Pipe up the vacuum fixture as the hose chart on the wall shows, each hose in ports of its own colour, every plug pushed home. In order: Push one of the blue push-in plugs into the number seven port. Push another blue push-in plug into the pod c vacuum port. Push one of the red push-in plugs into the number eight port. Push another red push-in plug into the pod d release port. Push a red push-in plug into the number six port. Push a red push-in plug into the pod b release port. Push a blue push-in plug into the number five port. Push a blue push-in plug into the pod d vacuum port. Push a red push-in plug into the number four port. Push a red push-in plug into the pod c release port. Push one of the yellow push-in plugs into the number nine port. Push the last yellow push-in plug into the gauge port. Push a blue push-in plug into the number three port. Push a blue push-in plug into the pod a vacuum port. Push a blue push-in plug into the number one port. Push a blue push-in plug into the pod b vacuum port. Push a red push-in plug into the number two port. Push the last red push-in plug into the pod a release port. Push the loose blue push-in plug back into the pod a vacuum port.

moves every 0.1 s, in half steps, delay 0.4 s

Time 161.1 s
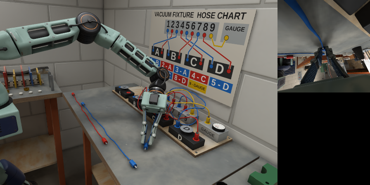C522 R512602396482564426597500477014e449512442

R481432575525514483500
R479436579525512483500
R477442581527512482500e449436496
R475452588527514482500
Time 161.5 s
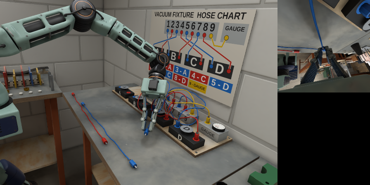C522 R511590404484573433596495473014e444499441

R474466592527514482500
R472478596527514482500
R472488596527514482500
R472492599528512481500
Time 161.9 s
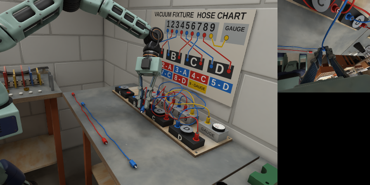C522 R507576421490586450592489462014e434483440

R470494597528512481500
R469492596527512482500
R469494598528514481500
R468496597528514481500e446478502
